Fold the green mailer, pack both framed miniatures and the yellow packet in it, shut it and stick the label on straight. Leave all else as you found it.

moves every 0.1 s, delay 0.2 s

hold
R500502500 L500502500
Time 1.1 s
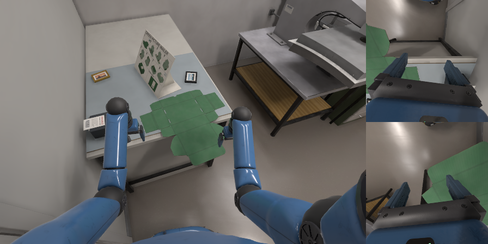C553 R559697360500600500401500489094e552648282 L439678356500600500401500489094e441643280

R500506500e500506500 L500506500e500506500
R500509500e500511500 L500509499e500510500
R500506500e500509500 L500506499e500509500
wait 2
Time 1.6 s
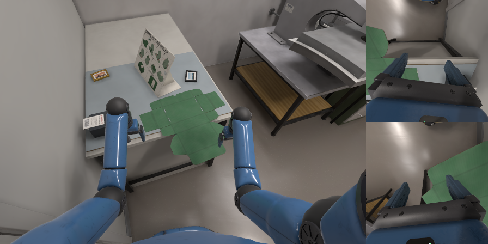C553 R559697361500600500401500489094e552647282 L439678356500600500401500489094e441643280

R500500499 L500500500
hold
hold
L500492501506500500500
L500480504515500501500
L500473504519500501500
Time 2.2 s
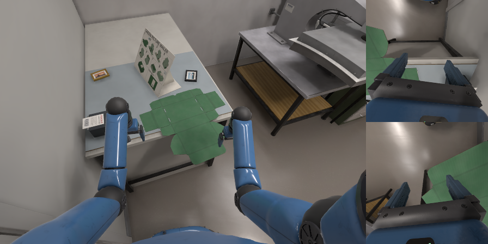C553 R559697361500600500401500489094e552648282 L439678357500600500401500489094e441643280

L500471503518500500500
L500478502512500500500
L500490501
hold
L500501502500500500500
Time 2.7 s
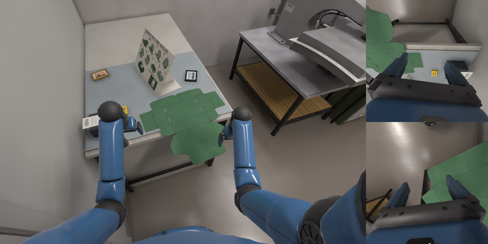C553 R559697361500600500401500489094e552648282 L439666358500596527401503489094e441647272

L500500501
hold
B501499500
B504495502
B508490504
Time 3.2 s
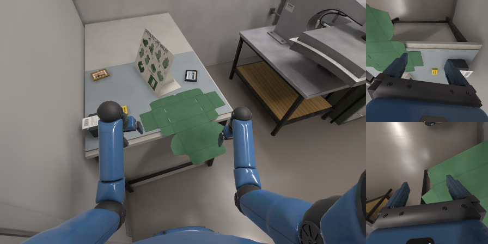C553 R559697360500600500401500489094e552648281 L439665358500596529401503489094e442647272

B512485505
B516481506
B520477508
R501501501 B523473509
B526469510
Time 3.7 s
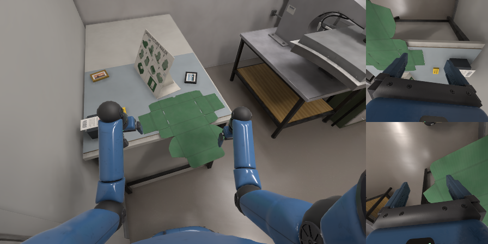C553 R559697361500600500401500489094e553648282 L440665359500596529401503489094e442647272

B528467512
B530464513
B532462513
B534460514
B535459515
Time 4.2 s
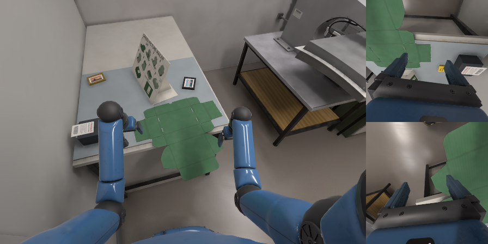C553 R559697361500600500401500489094e552648282 L439665359500596529401503489094e442647272

B536458515
B536458514
B535459514
B534460514
B533461514
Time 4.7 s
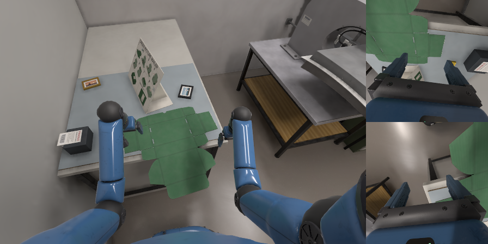C553 R558697360500600500401500489094e552648281 L439665359499596529401503489094e441647272

B532463513
B530465512
B527468511
B524471510
B520475509
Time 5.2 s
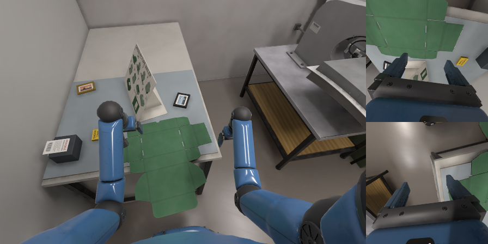C553 R558697360500600500401500489094e552648281 L439665358499596528401503489094e441647272

B517480507
B513484506
B510488504
B506493502
hold
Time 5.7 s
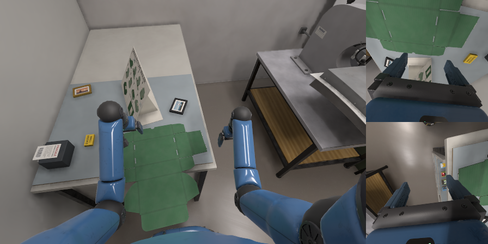C554 R558697360500600500401500489094e552648281 L439665358499596528401503489094e441647271

hold
hold
hold
hold
hold
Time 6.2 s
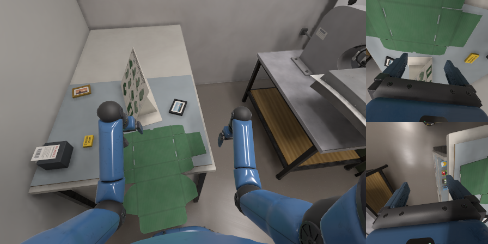C553 R559697360500600500401500489094e552648282 L439665359500596529401503489094e442647272

hold
hold
hold
R498499497500500502460 L500502499500500500460
R490501484499501510460 L504513501499502498460
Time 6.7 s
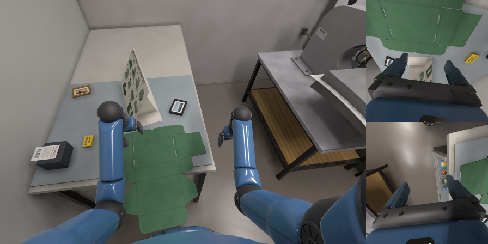C553 R558697360500600500401500489094e552648281 L439665358499596528401503489094e441647271

R482503470499501518460 L510525503497505496460
R476503461499501524460 L513534505497506494460
R472503456498502528468 L515538505497507493460
R471502454498502529500 L515540505496507493460
R471501454498502529500 L514540505496507493460
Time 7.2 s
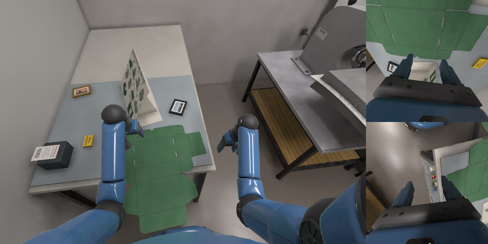C553 R551698349476597499403476490063e553651272 L443675360506597525400508495061e442647271

R472500455498502530500 L514540506496507493460
R473500455498502530500 L513540505496507494500
R473500455498502529500 L510539504498505496500
R475501458498501528500 L506536502499503498500
R478507464498501528500 L503532500
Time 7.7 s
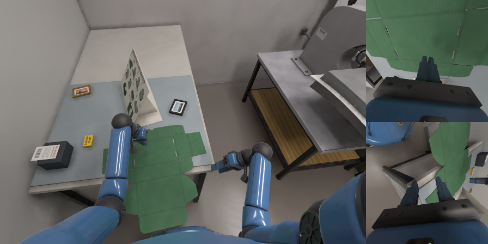C553 R536699325428570498430428495045e550654251 L451697363521597515402520507000e441646274

R481513471498502527500 L500527500
R485520481499501524500 L500521500
R489526488499501522500 L500516500
R492526494498501519500 L500514500
R493523497498501515500
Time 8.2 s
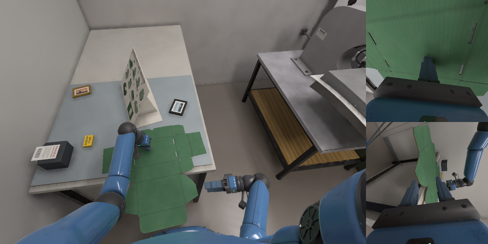C553 R525703308404530500470404498045e547653245 L453713364523596513403522509000e441645277

R494517500499500511500
R496509501499500505500
L500514500
hold
R499501502
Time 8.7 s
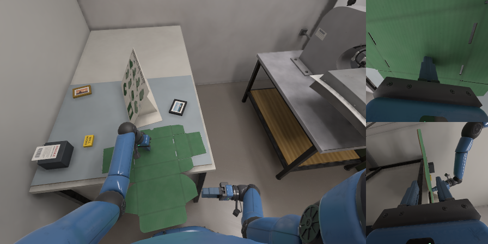C553 R520714305400499501501400499045e554653260 L452713365523596513403522509000e441645279

R492501503499500500485
R477500503
R467499502
R468499501
R476500502500500500468
